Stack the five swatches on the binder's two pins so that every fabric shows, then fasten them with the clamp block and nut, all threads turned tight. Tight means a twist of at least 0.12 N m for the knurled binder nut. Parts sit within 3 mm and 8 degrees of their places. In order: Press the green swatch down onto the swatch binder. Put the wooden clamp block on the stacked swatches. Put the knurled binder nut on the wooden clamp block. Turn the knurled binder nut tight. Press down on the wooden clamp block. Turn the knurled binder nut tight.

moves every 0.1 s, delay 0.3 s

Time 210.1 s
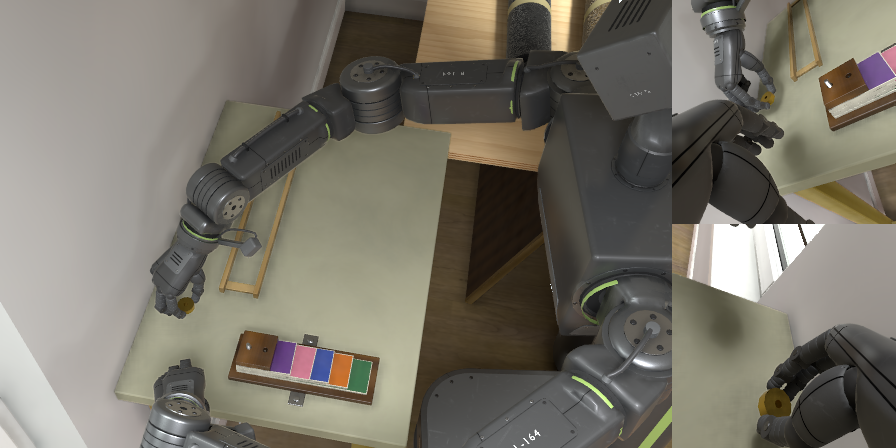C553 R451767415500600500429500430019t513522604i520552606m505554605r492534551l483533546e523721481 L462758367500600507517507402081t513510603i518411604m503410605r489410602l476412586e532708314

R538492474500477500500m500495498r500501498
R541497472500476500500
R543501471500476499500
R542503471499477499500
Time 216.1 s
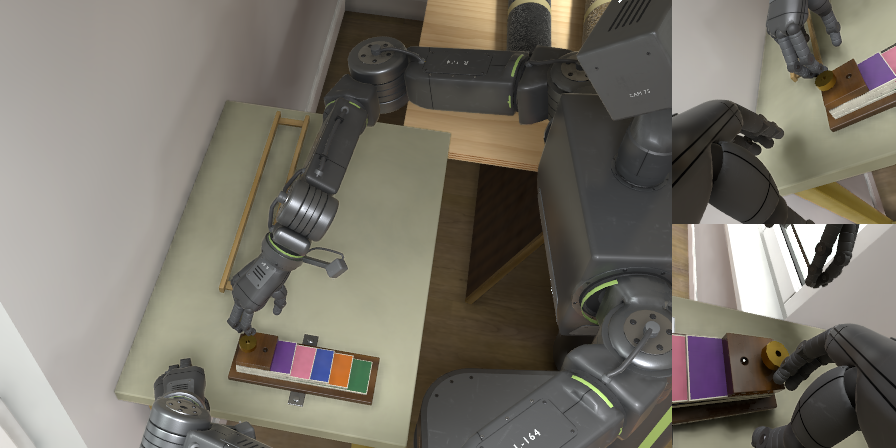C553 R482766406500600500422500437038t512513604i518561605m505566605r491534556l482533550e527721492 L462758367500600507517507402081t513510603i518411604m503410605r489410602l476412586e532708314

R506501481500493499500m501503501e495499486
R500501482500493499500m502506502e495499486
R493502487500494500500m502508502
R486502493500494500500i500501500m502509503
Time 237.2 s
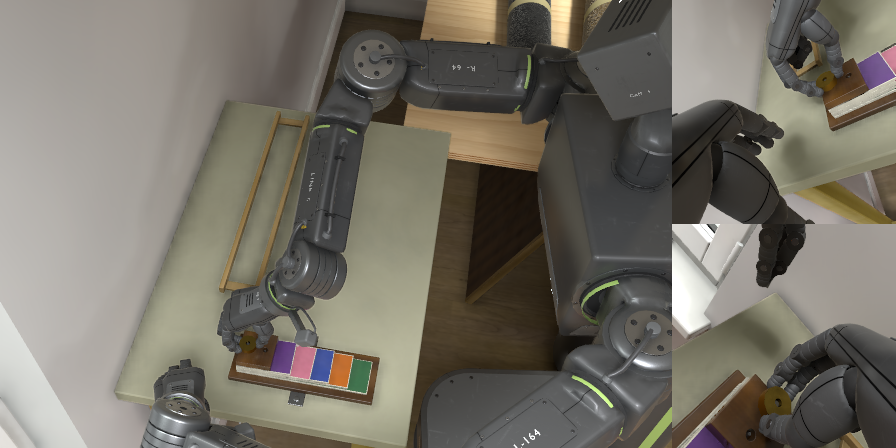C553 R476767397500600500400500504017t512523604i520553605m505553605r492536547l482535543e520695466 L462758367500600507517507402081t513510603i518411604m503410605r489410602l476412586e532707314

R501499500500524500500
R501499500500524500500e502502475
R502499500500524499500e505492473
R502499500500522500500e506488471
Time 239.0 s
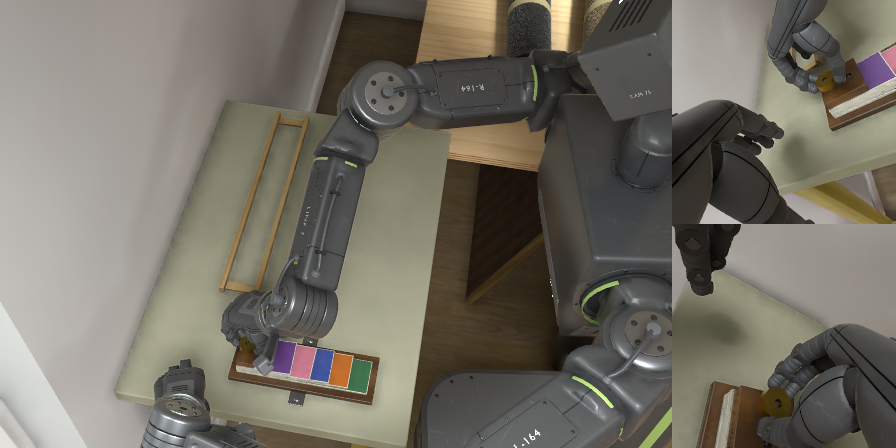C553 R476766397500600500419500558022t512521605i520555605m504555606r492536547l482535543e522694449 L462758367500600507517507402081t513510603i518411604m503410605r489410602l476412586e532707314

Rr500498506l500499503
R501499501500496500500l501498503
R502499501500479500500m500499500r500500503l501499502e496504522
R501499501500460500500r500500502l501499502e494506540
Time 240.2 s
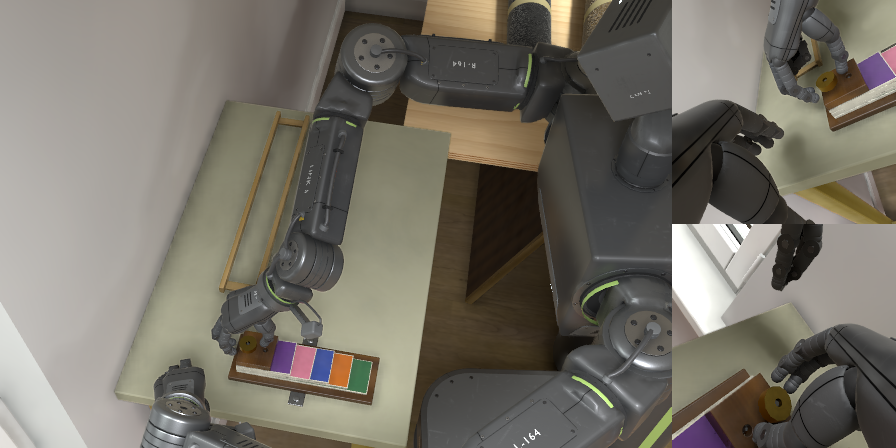C553 R476767397501600501403501477034t513516604i520563605m505562605r492534556l482532549e521694470 L462758367500600507517507402081t513510603i518411604m503410605r489410602l476412586e532707314

R498498501497458501500
R500498500
hold
Rt500502500i499498500m500499500
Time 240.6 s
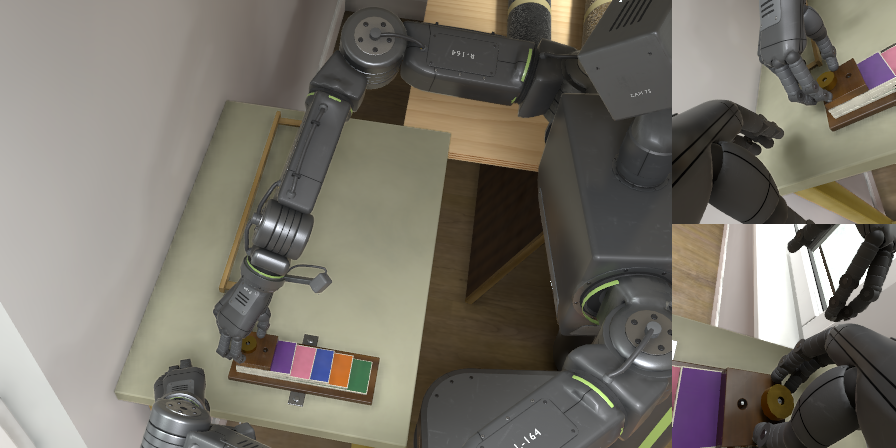C553 R477767397501600502433502426034t513516604i520563605m505562605r492534556l482533550e521696478 L462758367500600507517507402081t513510603i518411604m503410605r489410602l476412586e532707314

Rt500505500i499495500m500496500
hold
Rt500504500i500495500m500496500
Rt500504500i500495500m500496500
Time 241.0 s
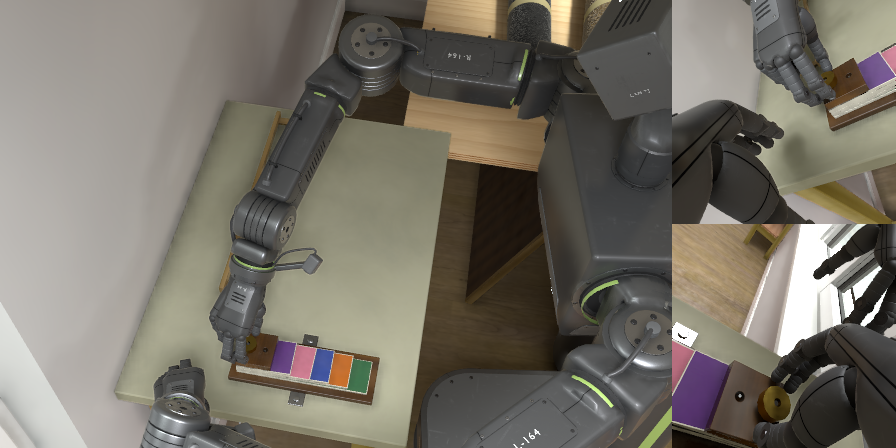C553 R476766397500600500457500410034t513516604i520563605m505562605r492534556l482533550e521700480 L462758367500600507517507402081t513510603i518411604m503410605r489410602l476412586e532707314

Rt500504500i500495500m500496500
Rt500499500i500495500m500496500
Ri500499500m500496501
Rt500505499i500497499m500499500
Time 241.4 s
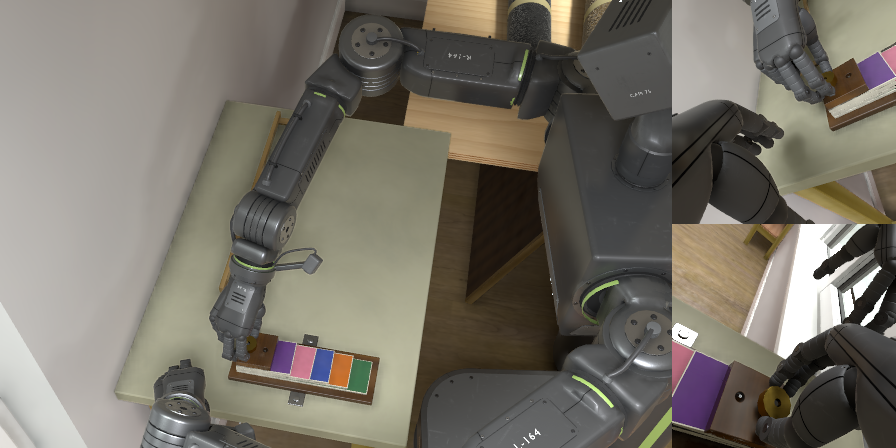C553 R476766397500600500457500410023t513521605i520556605m505557605r492534556l482533550e521700480 L462758367500600507517507402081t513510603i518411604m503410605r489410602l476412586e532707314

Rt501516496i499492498m500495498r500500498l500500498
Rt502525492i498488496m500491495
Rm499490495r500500497l501500498
Rt502523492i498487496m499489496l501500498
Rm499489495r500500498
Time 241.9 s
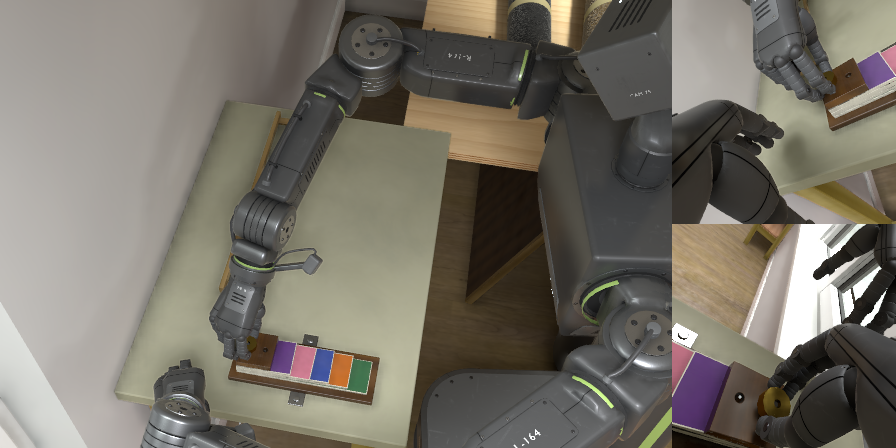C553 R476766397500600500457500410019t513522604i520554605m505554605r492534555l482533550e521700480 L462758367500600507517507402081t513510603i518411604m503410605r489410602l476412586e532707314

Rt502524491i499487495r500500498l500500498
Rt502525491m500489495r500500498l500500498
Rt502525490i498487495r500500498
Rt502526490r500500498l500500498
Rr500500498
R501499501500503501500m500488495r500501498l500501498
R501499501500510501500
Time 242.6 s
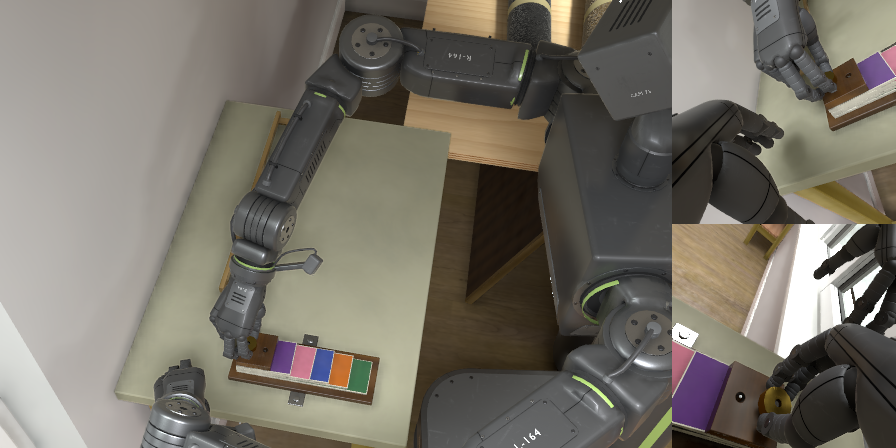C553 R476766397500600500457500410017t513524604i521552605m505554605r492534550l482533545e521700480 L462758367500600507517507402081t513510603i518411604m503410605r489410602l476412586e532707314

R501499501500517500500e500481492
R501499501500521500500
R501499501500523500500r499501499l500501499e500488493
R501499501500524500500
R501499501500525500500
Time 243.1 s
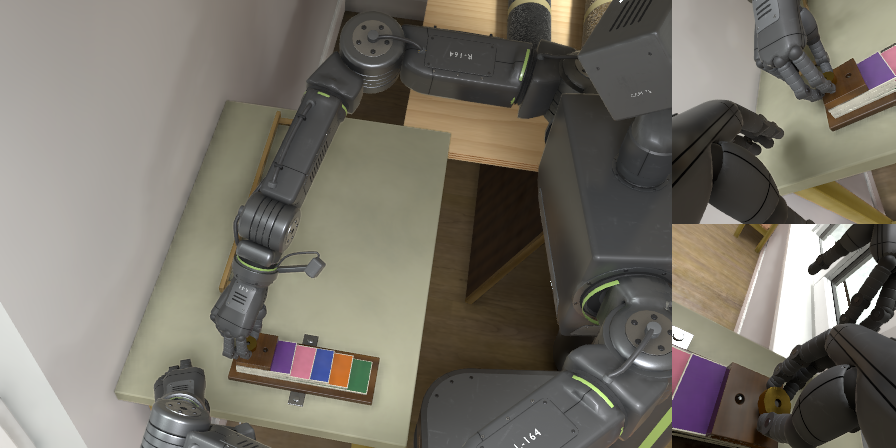C553 R476767397500600500449500414017t513524604i520552605m506554605r492535548l482534543e522698479 L462758367500600507517507402081t513510603i518411604m503410605r489410602l476412586e532707314

R501499501500525500500
R501499501500524500500
R501499501499524501500
R501499501499524501500
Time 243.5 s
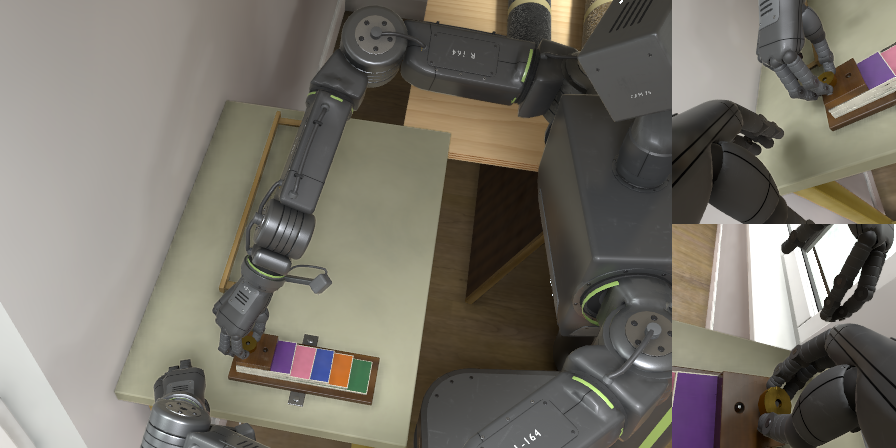C553 R476767397500600500429500430017t513524604i520552605m506554605r491535547l482535543e522694477 L462758367500600507517507402081t513510603i518411604m503410605r489410602l476412586e532707314

R501499501500524500500
R501499501500524500500
R501499501500524500500
R501499501500524500500e499499484
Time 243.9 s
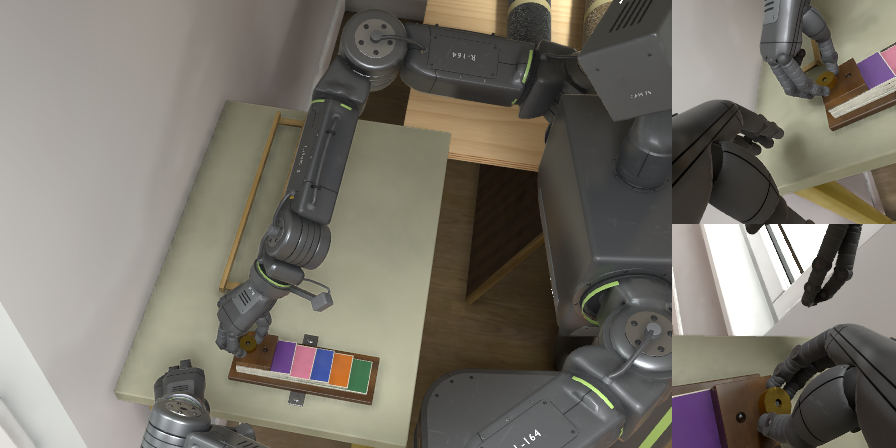C553 R476767397500600500413500451017t512524604i520552605m506554605r491535547l482535543e521694475 L462758367500600507517507402081t513510603i518411604m503410605r489410602l476412586e532707314

R501499501500524500500
R501499501500524500500t504527489m499488495r500501499
R501499501500524500500
R501499501500524500500
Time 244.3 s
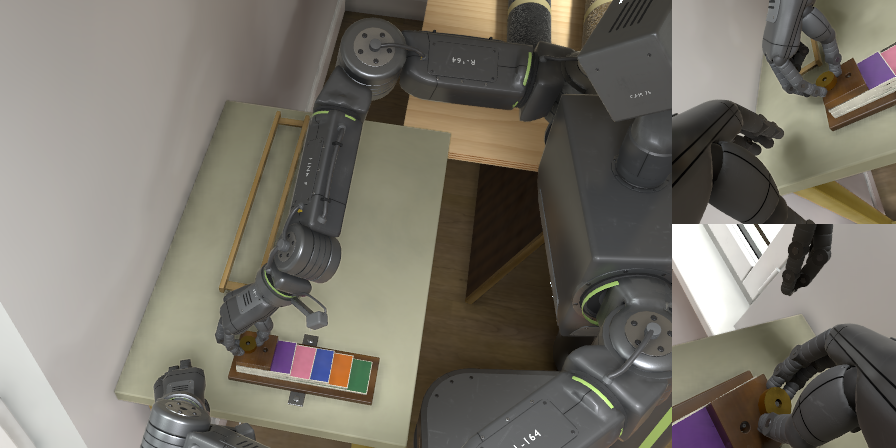C553 R476767397500600500403500476017t512524604i520552605m506554605r491535547l482535543e521694471 L462758367500600507517507402081t513510603i518411604m503410605r489410602l476412586e532707314

R501499501500524500500
R501499501500524500500
R501499501500524500500
R501499501500524500500
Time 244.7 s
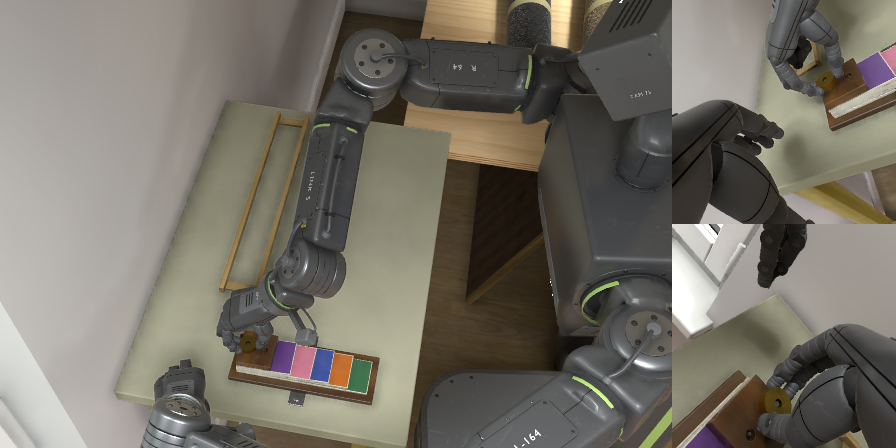C553 R476767397500600499400500503017t513524604i520552605m505554605r491536547l482535542e520695465 L462758367500600507517507402081t513510603i518411604m503410605r489410602l476412586e532707314

R501499501500524500500
R501499501500524500500e503497474
R501499501501524500500e506489471
R501499501501521500500e507485471
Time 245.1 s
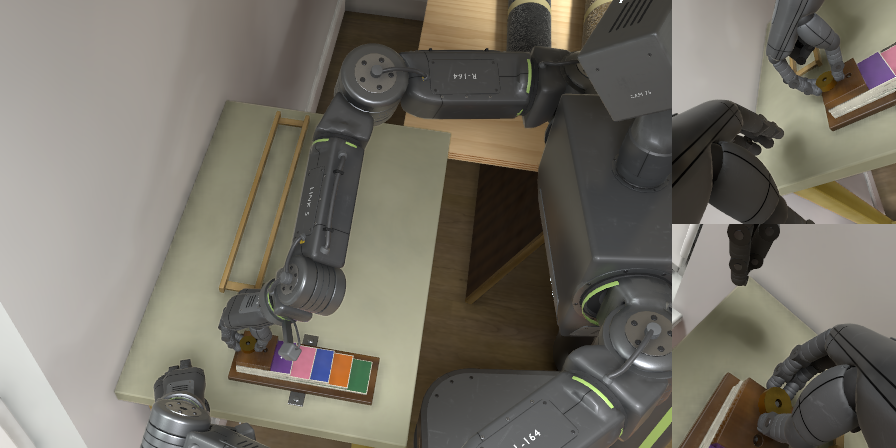C553 R476767397500600499404500529017t513524604i520552605m505554605r491536547l482535542e520697459 L462758367500600507517507402081t513510603i518411604m503410605r489410602l476412586e532707314

hold
hold
hold
hold
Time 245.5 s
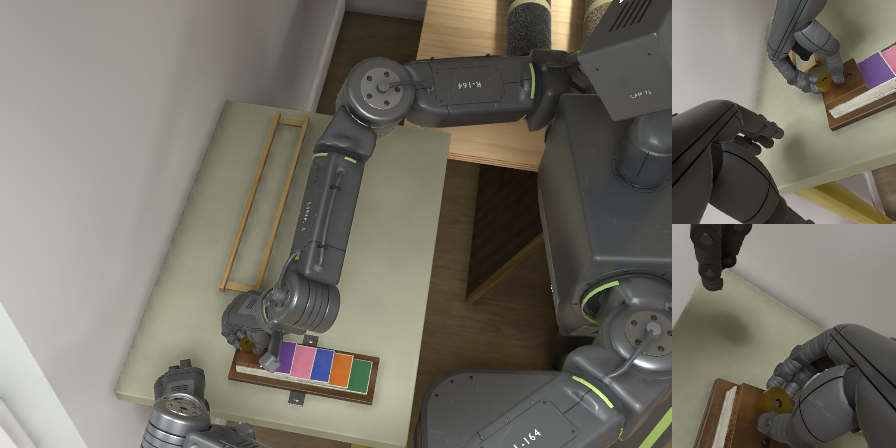C553 R476767397500600500415500553017t513524604i520552605m505554605r491536547l482535542e522694451 L462758367500600507517507402081t513510603i518411604m503410605r489410602l476412586e532707314

hold
Rt503522492i498489496m499490496
Rt501509498i499496499m500496499
Rt500499500i500501500m500501500
Rt500499500i500501500
Rt500499500i500502500m500502500
Rt500499500i500502500m500502500
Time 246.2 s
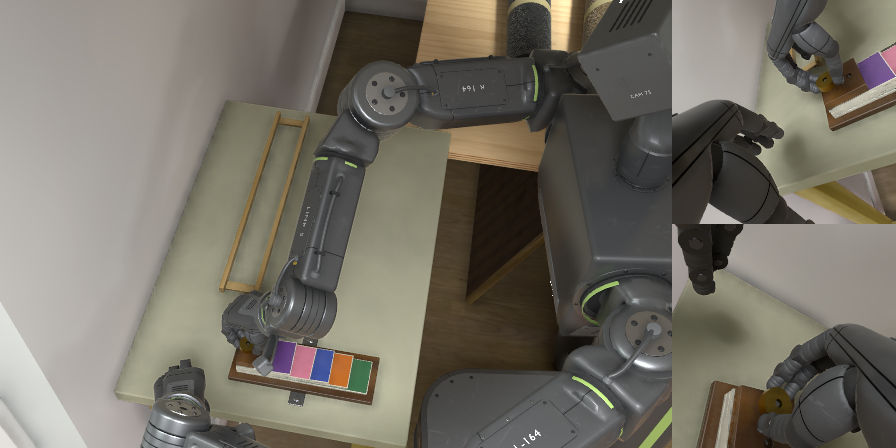C553 R476767397500600500418500558018t512523605i521553605m505554605r491536547l482535542e522693449 L462758367500600507517507402081t513510603i518411604m503410605r489410602l476412586e532707314

Rt500496500i500506500m500505500r500500501l500500501
Rt501493500i500508500m500506500r500499503l500499503
Rt500495500r500497504l501497503
Ri499503500r500499504l500499503
hold
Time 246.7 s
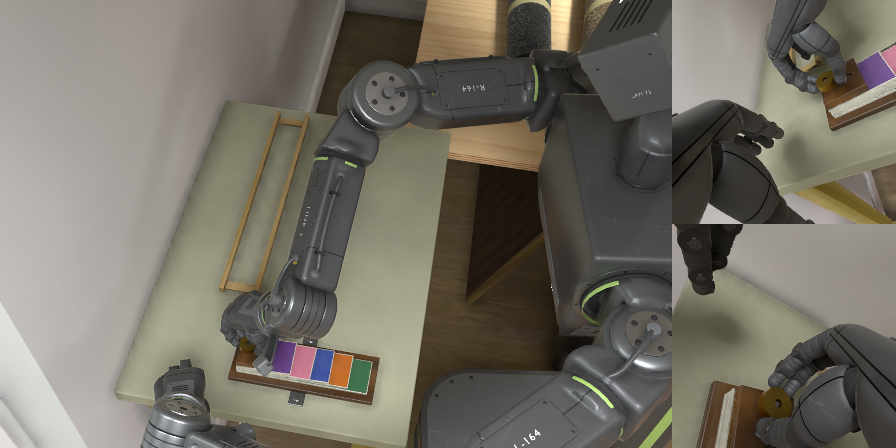C553 R476767397500600500418500558026t512519605i521558605m505559605r491536547l482535543e522693449 L462758367500600507517507402081t513510603i518411604m503410605r489410602l476412586e532707314

Rr500500502l500500502
R502499501500498501500t500501500r500500502
R502499501500483500500e496506518
R501499501500464500500r500500502l501500501e494508538
R501499501499448500500l501500501
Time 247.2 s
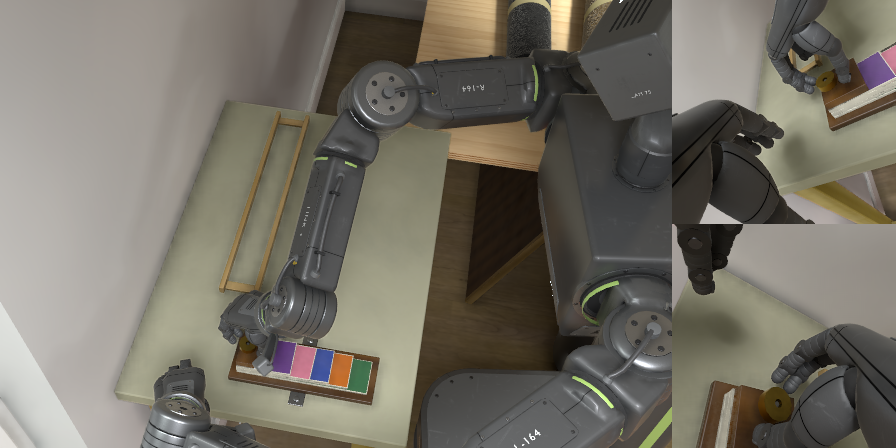C553 R476767397500600500418500558034t512515605i520562605m505562605r491534552l481534546e522693449 L462758367500600507517507402081t513510603i518411604m503410605r489410602l476412586e532707314

R500499502499441501500r500500502l500500501
R501499502499438501500l500500501
R502499501499437500500l500500502e502497546
R502499501500437500500
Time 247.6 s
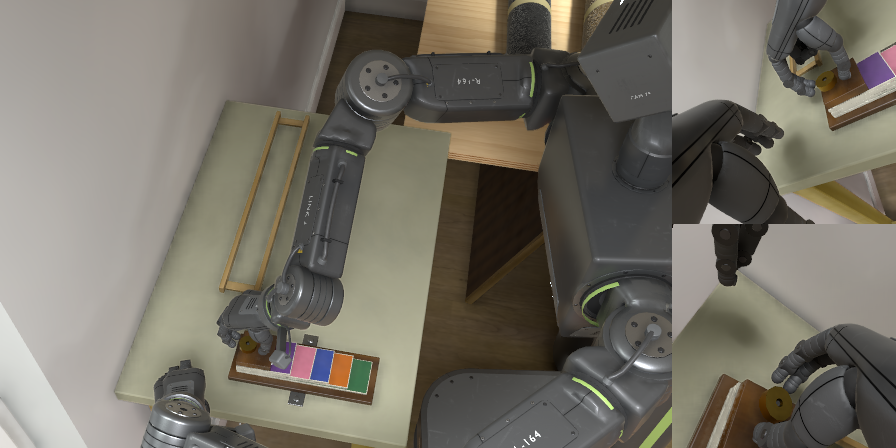C553 R476767397501600500405501531034t513516605i520562605m505562605r491534554l482533548e521695457 L462758367500600507517507402081t513510603i518411604m503410605r489410602l476412586e532707314

R502499501500437500500
R501499502499439500500
R499498501498441501500
R499498501497455501500
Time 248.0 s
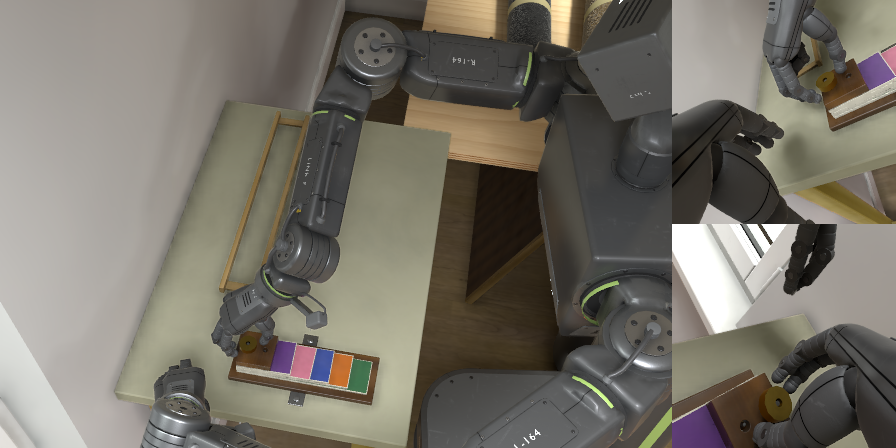C553 R476767397501600501407501463034t513516605i520562605m505562605r491534555l482533550e521694472 L462758367500600507517507402081t513510603i518411604m503410605r489410602l476412586e532707314

R499498500497472501500
hold
Rt500502500i500499500m500498500
Rt500506500i500495500m500495500
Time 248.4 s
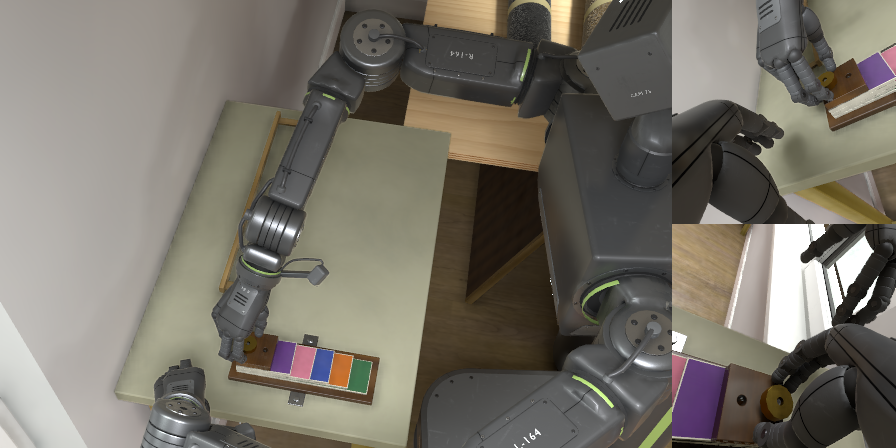C553 R476767397500600501448501415034t513516605i520562605m505562605r491534555l482533550e521698479 L462758367500600507517507402081t513510603i518411604m503410605r489410602l476412586e532707314

Ri500495500m500495500
Rt500505500i500495500m500494500
Rt500500499i500494500m500494500
Rt500500499i500494500m500494500
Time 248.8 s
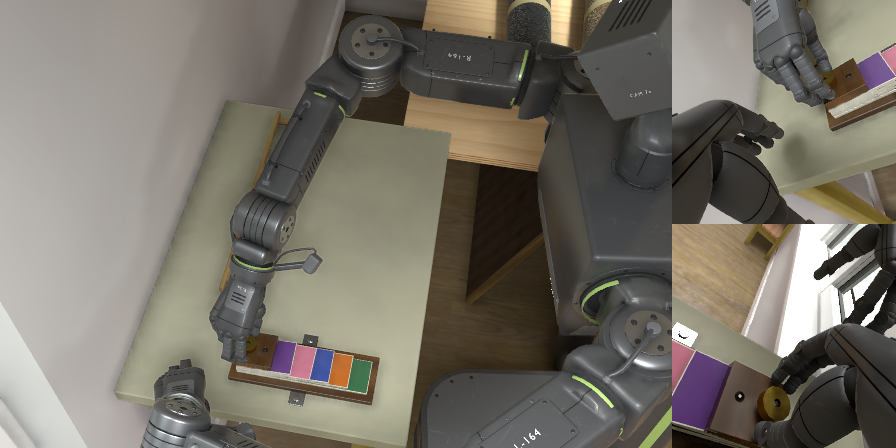C553 R476766397500600499457500410030t513518605i520561605m505561606r491534555l482533550e521701480 L462758367500600507517507402081t513510603i518411604m503410605r489410602l476412586e532707314

Ri500494500m500494500
Rt500507499i500497499m500497498
Rt501518496i499493497m500493496r500500498l501500498
Rt503527491i498489495m499489494
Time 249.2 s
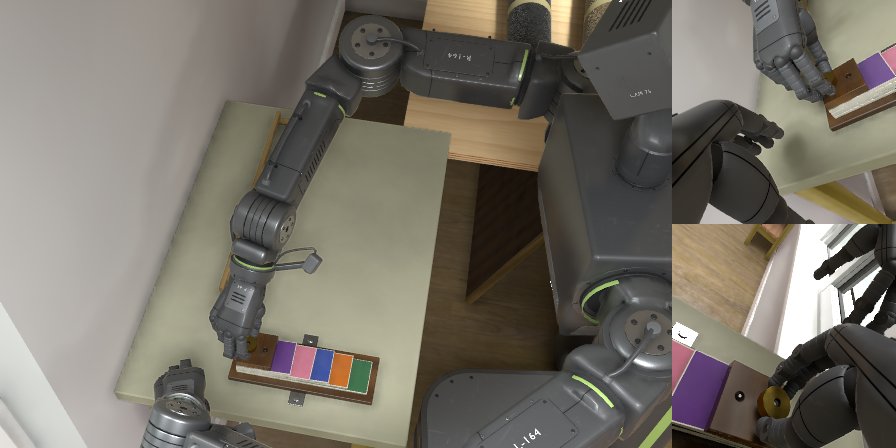C553 R476766397500600499457500410022t513520604i520555606m505554606r491534555l482533550e521701480 L462758367500600507517507402081t513510603i518411604m503410605r489410602l476412586e532707314

Rt503527490r500500498
Rt501522493i498489497r500500498l501500498
Rt501518494i499491497m500490496r500500498
Rr500500498l500500498
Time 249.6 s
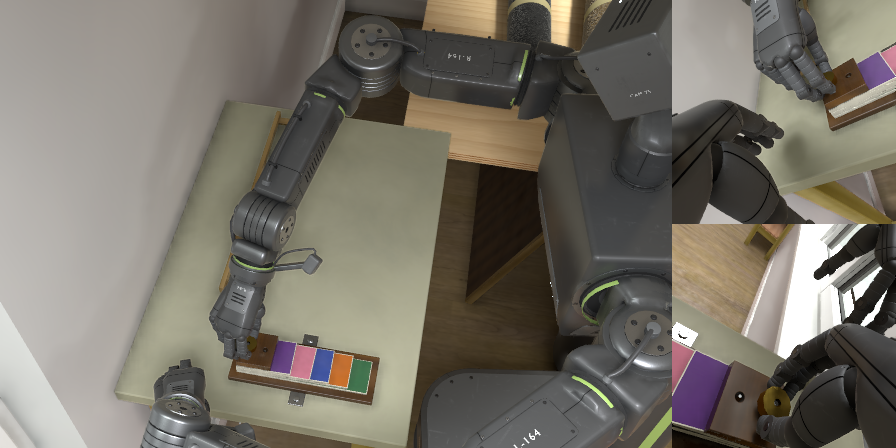C553 R476767397500600499457500410018t513522604i520553605m505553605r492534554l482533549e521701480 L462758367500600507517507402081t513510603i518411604m503410605r489410602l476412586e532707314

Rr500500498l500500498
Rt500518494r500500498
hold
R501499501500502500500m500491496r500500498l500500498
R501499501500509500500e500489496
R501499501500516500500
R501499501500521500500r500501498l500501499
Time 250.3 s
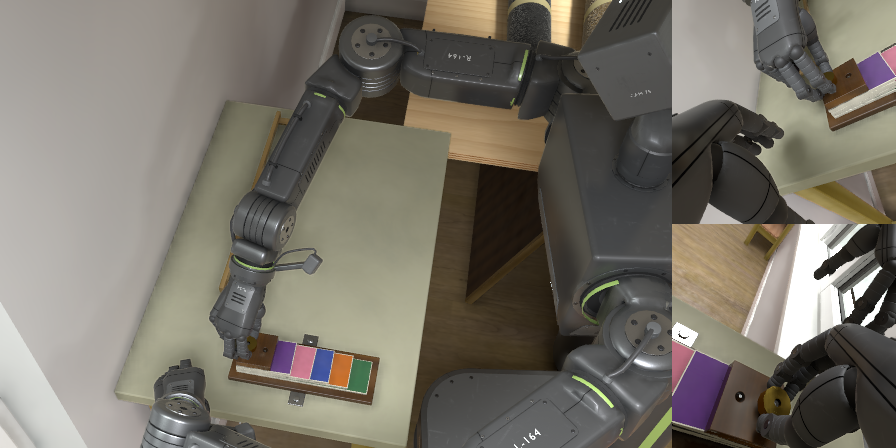C553 R476767397500600499457500410018t513523604i520553605m505553605r492534550l482533545e521701480 L462758367500600507517507402081t513510603i518411604m503410605r489410602l476412586e532707314

R501499501500523500500t501519494m499490496e500485492
R501499501500524500500e500492494
R501499501500524500500t503518494r500501499l500501499
R501499501500525500500
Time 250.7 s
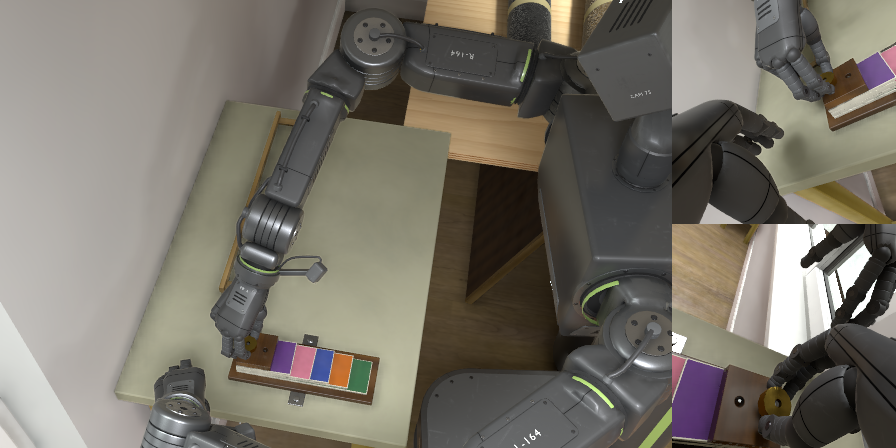C553 R476767397500600500443500418018t512523604i520552605m506554605r492534548l482534543e522696478 L462758367500600507517507402081t513510603i518411604m503410605r489410602l476412586e532707314

R501499501500525501500
R501498501500525501500
R501498501500524501500
R501499501500524500500
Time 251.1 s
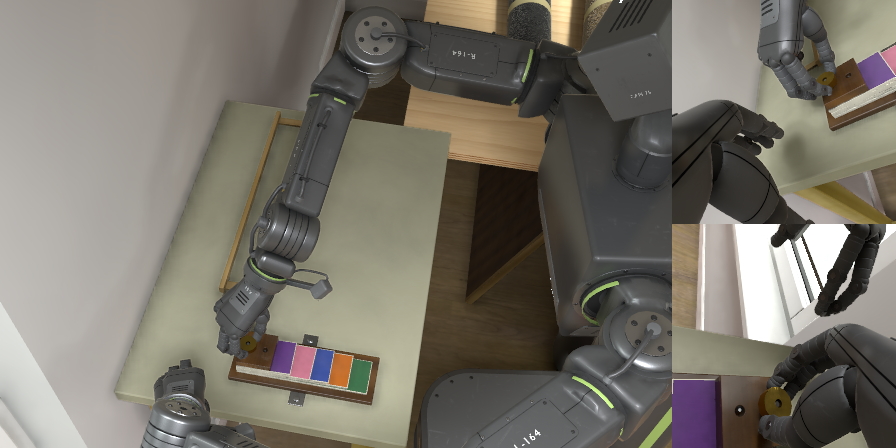C553 R476767397501600500425500433018t512523604i520552605m505554605r492535547l482535543e522694477 L462758367500600507517507402081t513510603i518411604m503410605r489410602l476412586e532707314

R501499501500524500500
R501499502500524500500t505521493i498491497m500489495r499501500
R501499501500524500500t505523492i498489497m500487495
R501499501500524500500t506526491i497488496m499486494
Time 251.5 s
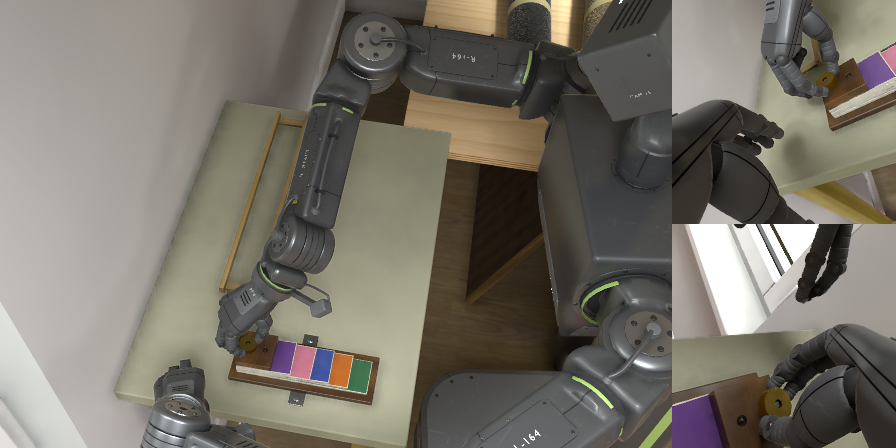C553 R476767397500600500409500459018t511523604i520552605m505554605r492535547l482535542e521694474 L462758367500600507517507402081t513510603i518411604m503410605r489410602l476412586e532707314

R501499501500524500500e499500481
R501499501500524500500t506526490
R501499502500524500500t507526490
R501499502500525500500
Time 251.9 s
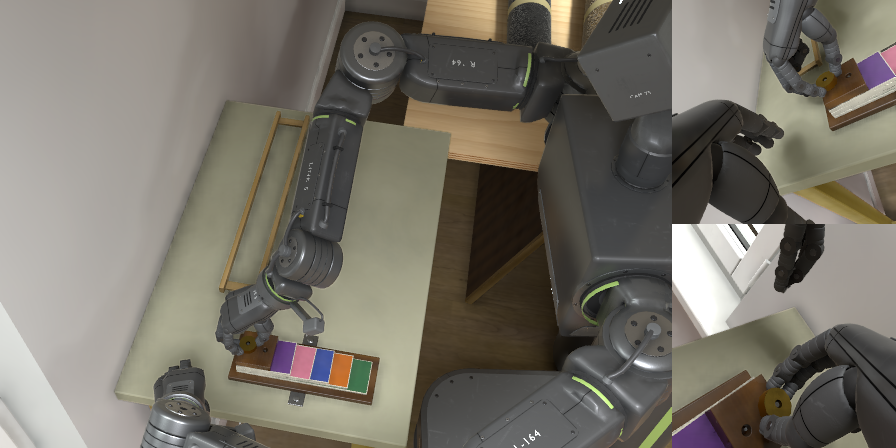C553 R476767397500600500401500484017t511523604i520552605m506554606r491536547l482535542e521695469 L462758367500600507517507402081t513510603i518411604m503410605r489410602l476412586e532707314

R502499502500523500500
R502499502500519500500
R502499502500514500500
R502499502500510500500
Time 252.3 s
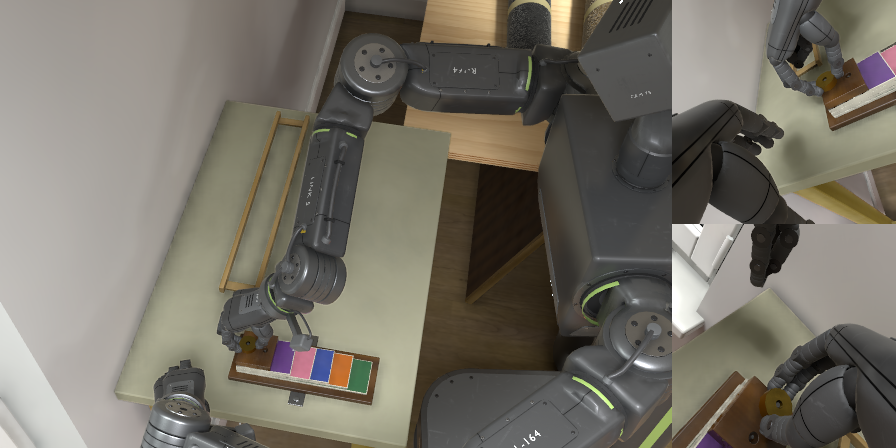C553 R476767397500600500401500511017t511523604i519552605m505554606r491536547l482535542e520695464 L462758367500600507517507402081t513510603i518411604m503410605r489410602l476412586e532707314

R502499501500508500500
R502499502500508500500
R502499502500508500500
R502499502500508500500
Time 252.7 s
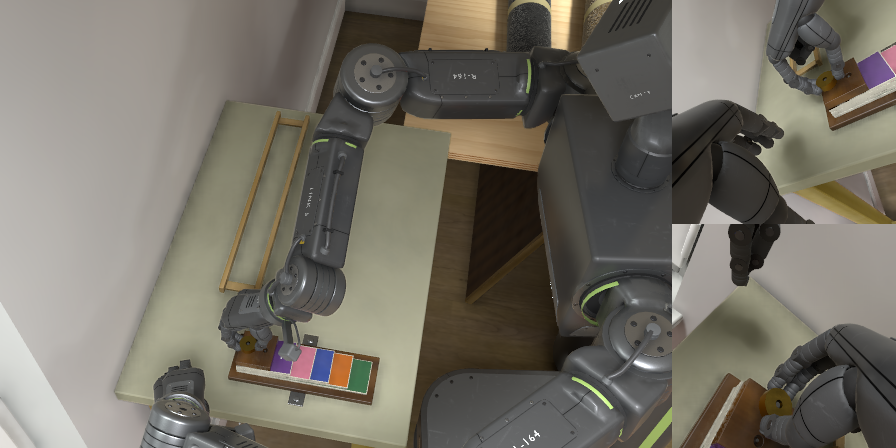C553 R476767397500600500404500527017t511523604i519552605m505554606r491536547l482535542e520696460 L462758367500600507517507402081t513510603i518411604m503410605r489410602l476412586e532707314

R502499501500508500500t508526490m500485493
R502499501500508500500
R502499501500508500500
R502499501500508500500e501500490
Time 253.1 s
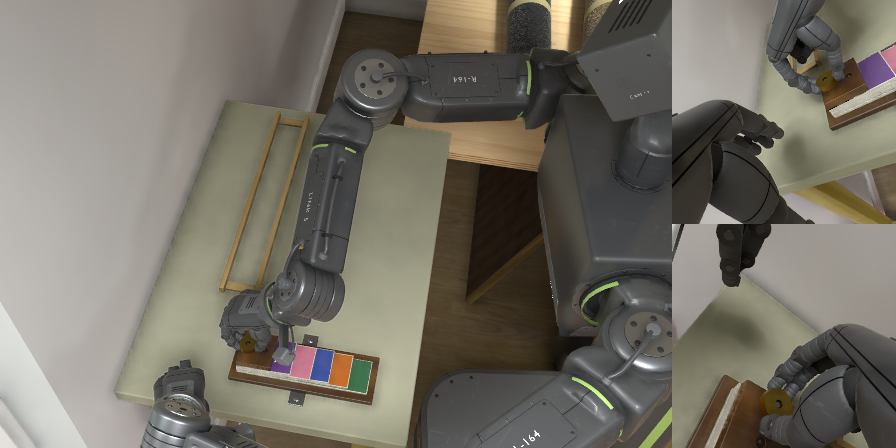C553 R476767397500600500406500535017t511523604i519552605m505554606r491536547l482535542e521697458 L462758367500600507517507402081t513510603i518411604m503410605r489410602l476412586e532707314

R502499501500510500500e502495485
R502499501500514500500t510526490e504489478
R501499501500497500500e499505502
Re498509509
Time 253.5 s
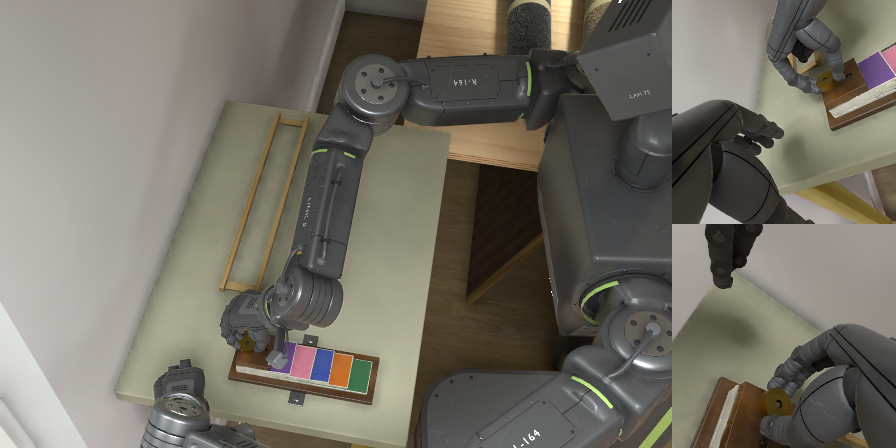C553 R476767397500600500410500543017t510523604i520552605m507554605r491536547l482535542e521697456 L462758367500600507517507402081t513510603i518411604m503410605r489410602l476412586e532707314

hold
hold
hold
Rt505514496i499494498m498492497
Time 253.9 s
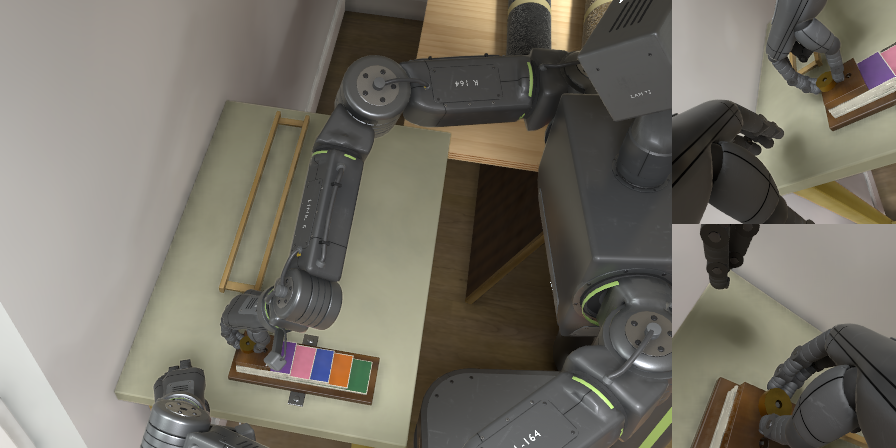C553 R476767397500600500411500545017t511523604i520552605m507554605r491536547l482535542e521697455 L462758367500600507517507402081t513510603i518411604m503410605r489410602l476412586e532707314

Rt500499500i501500500m500499500
Ri500501500m500501500
Rt500499500i500502500m501502500
Rt501499500i499502500
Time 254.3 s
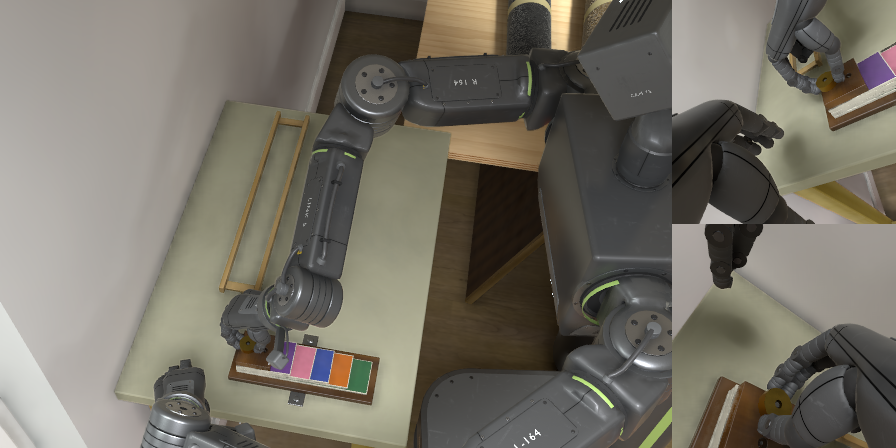C553 R476767397500600500409500542018t512523604i520552605m506554606r491536547l482535542e521698456 L462758367500600507517507402081t513510603i518411604m503410605r489410602l476412586e532707314

Rt501498500i499503500m500502500
Rt501493500i500509500m500508500r500498502l501499502
Rt501495500i500508500m499507500r500499503l500499504
Rt500497500r500498506l500499503
Rm499501499r500500504l500499505
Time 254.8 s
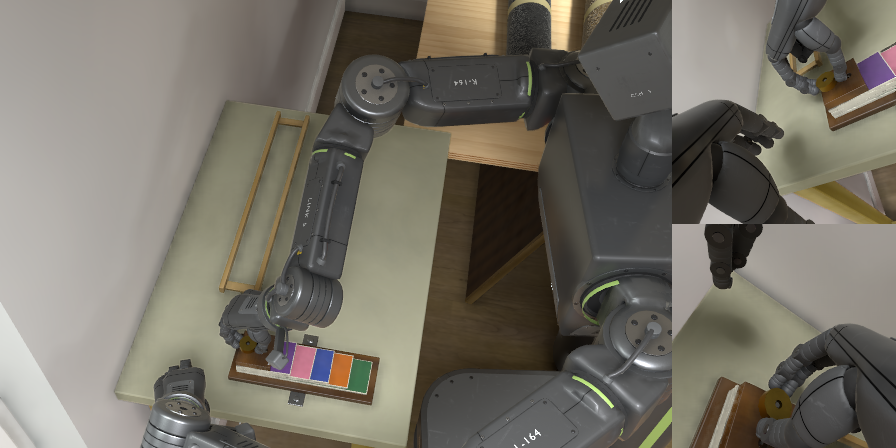C553 R476767397500600500409500542024t512520604i519556605m507557606r491536547l482535542e521698456 L462758367500600507517507402081t513510603i518411604m503410605r489410602l476412586e532707314

R502499501500489500500e499504512
R501499501500469500500r500500502l501499503
R501499501500449500500
R501499502499437501500r500500502l501500501
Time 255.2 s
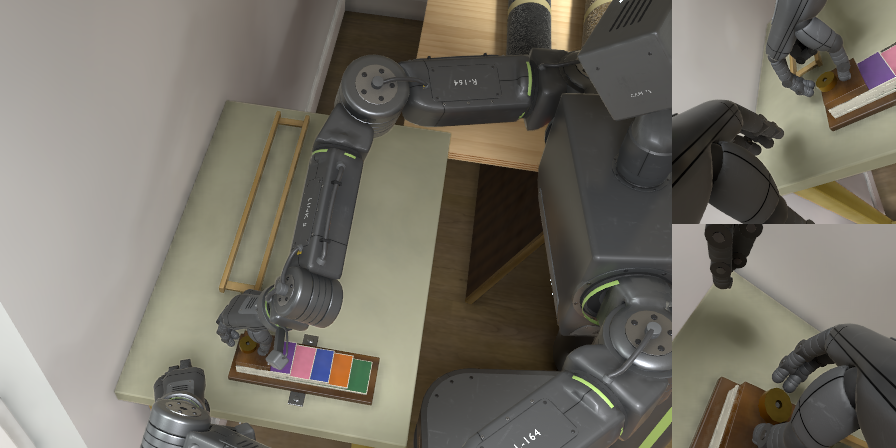C553 R476767397500600500409500542035t512515604i520563605m506563605r491534552l482533547e521698456 L462758367500600507517507402081t513510603i518411604m503410605r489410602l476412586e532707314

R502499502499432501500e502498548
R502499501499431501500r500500501
R502499501500432500500
R501499501499436501500
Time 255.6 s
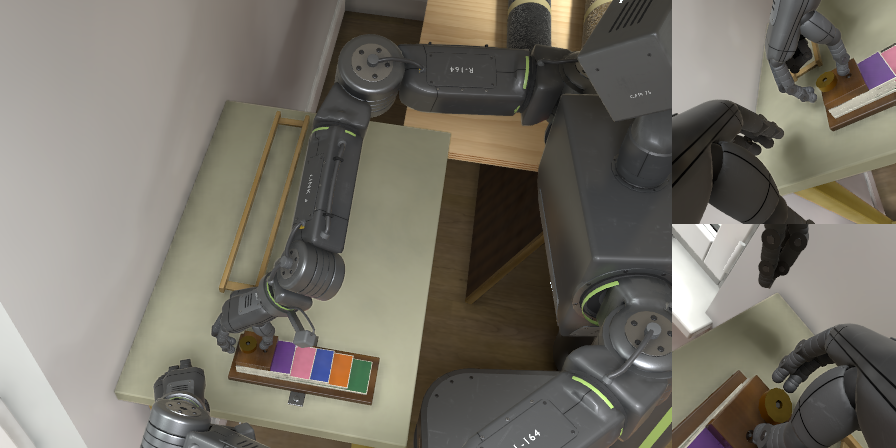C553 R476767397500600500400500491035t512515604i520563605m506563605r491534554l482533549e520698466 L462758367500600507517507402081t513510603i518411604m503410605r489410602l476412586e532707314

R499497501498443501500r500499501
R499497501497461501500
hold
R501499500498492501500
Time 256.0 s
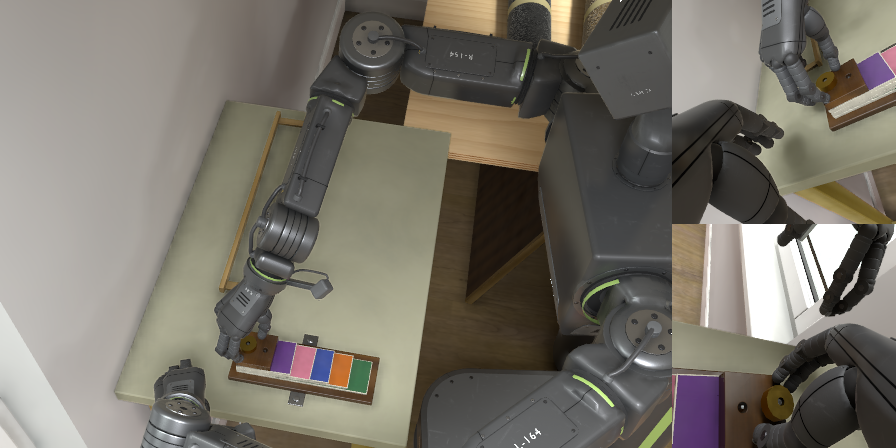C553 R477767397501600502433502426035t512515604i519563605m506563605r491534555l482533550e521697478 L462758367500600507517507402081t513510603i518411604m503410605r489410602l476412586e532707314

Rt500504500i500497500m500497500
Rt500505500i500495500m500496500
R501499501500500500500t500505500m500496500
Rt500504500i500495500m500496500
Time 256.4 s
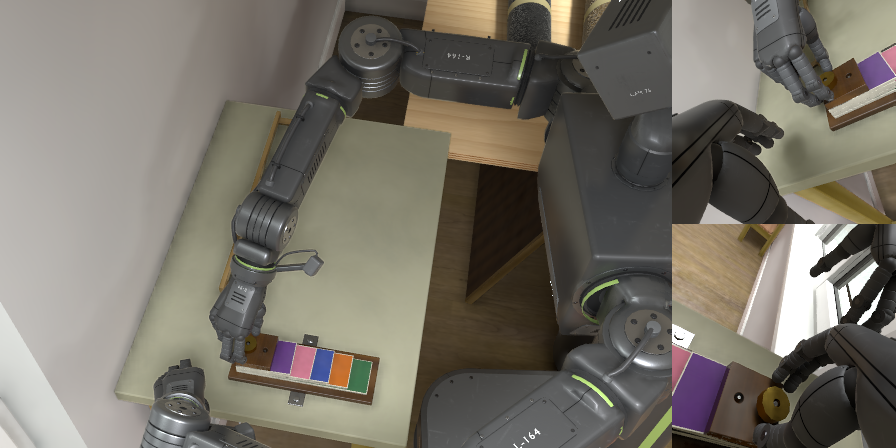C553 R476766397500600499454499411035t512516604i519563605m506563605r491533556l482533550e522702480 L462758367500600507517507402081t513510603i518411604m503410605r489410602l476412586e532707314

Rt500504500i500495500m500496500
Rt500499500i500495500m500496500
Rt500499500i500495500m500496500
Ri500499500m500496501
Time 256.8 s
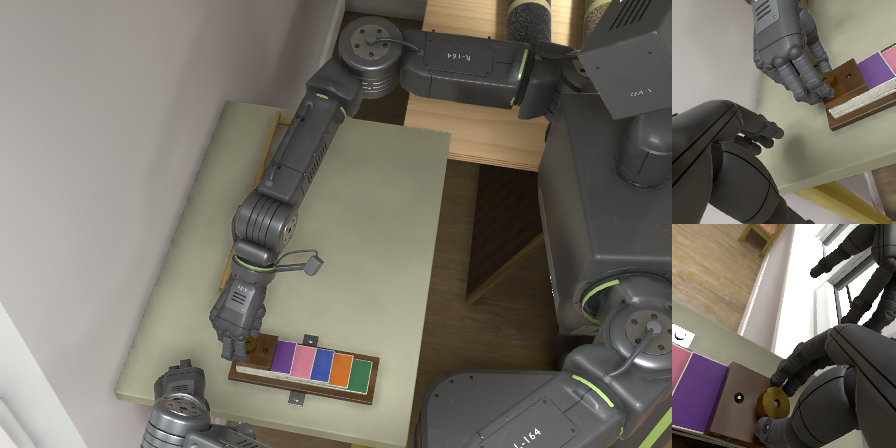C553 R476767397500600499454499411024t513521605i520557605m506558605r491533556l482533550e522702481 L462758367500600507517507402081t513510603i518411604m503410605r489410602l476412586e532707314

Rt500501500i500498500m499500500
Rt501510498i500495498m499497498r500500499
Rt501517496i499491498m499494497r500500497l500500498
Ri499492497
Rt501517495i498491497m500493497l501500498
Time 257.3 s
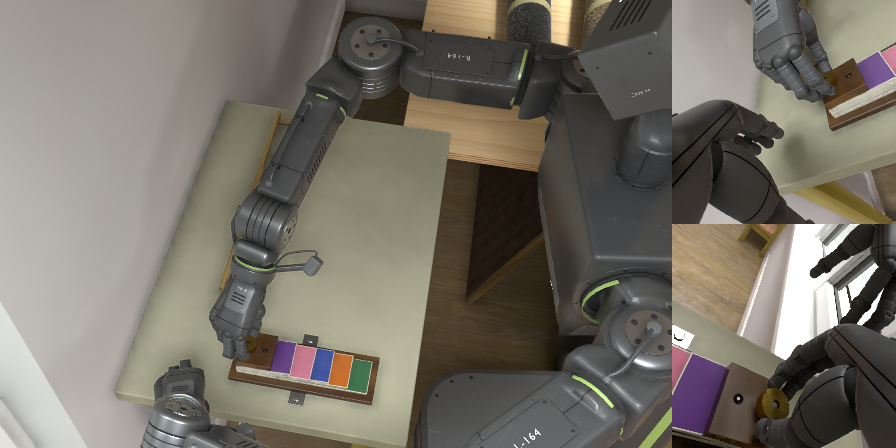C553 R476766397500600499454499411022t513520605i520554606m505554606r491533556l482533550e522702480 L462758367500600507517507402081t513510603i518411604m503410605r489410602l476412586e532707314

Rt501518495i498490497m500492497r500500498l501501498
Rt502519494i498489497m500491497r500500498
Rr500500498l500500498
Rr500500498l500500498
hold
Rt501519494r500500498l500500498
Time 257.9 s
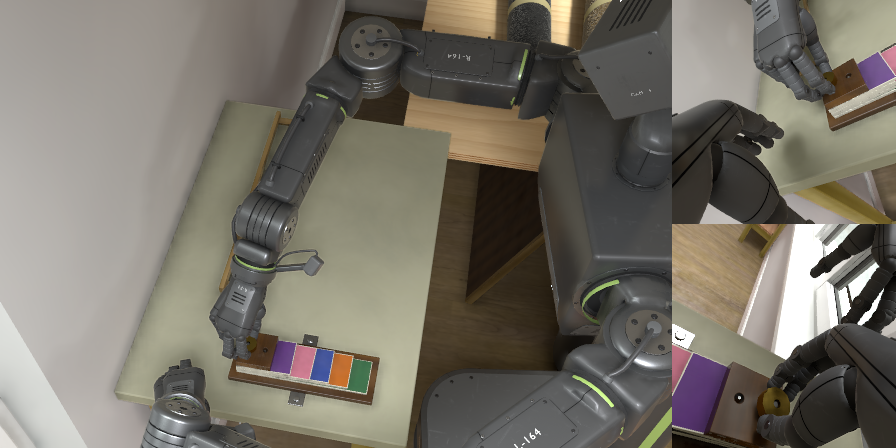C553 R476766397500600499454499411018t513522604i520553606m505553605r492533552l482533546e522702481 L462758367500600507517507402081t513510603i518411604m503410605r489410602l476412586e532707314

R501500501500505500500
R501500501501512500500
R501500501501519500500m500492497r500501499l500501499e500482493
R501500501500523500500
R501499501500525500500
R501499501500525500500t505519494i498489496r500501499l500501499
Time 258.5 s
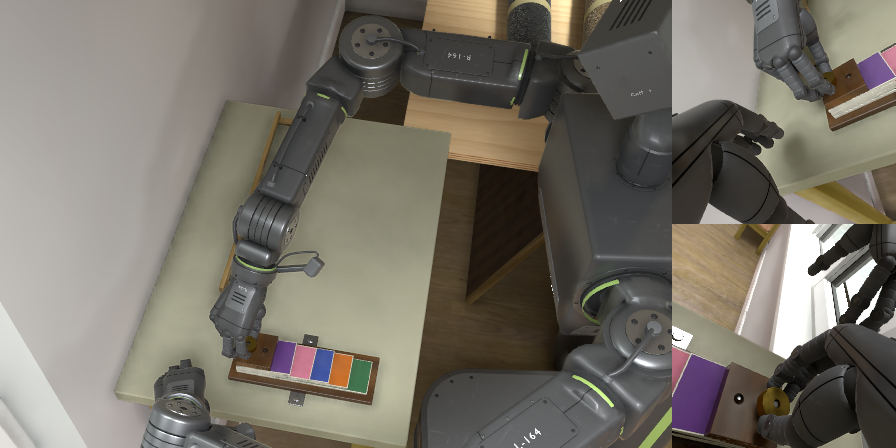C553 R476766397500600499451499413018t512523604i520553606m505553605r492533549l482533544e522701480 L462758367500600507517507402081t513510603i518411604m503410605r489410602l476412586e532707314

R501499501500525500500
R501499501500525500500t507518494r500501499
R501499501499526500500t508521493i498488496m500490496r500501499e499497490
R501499501499526500500t510523492i497487495m499489495
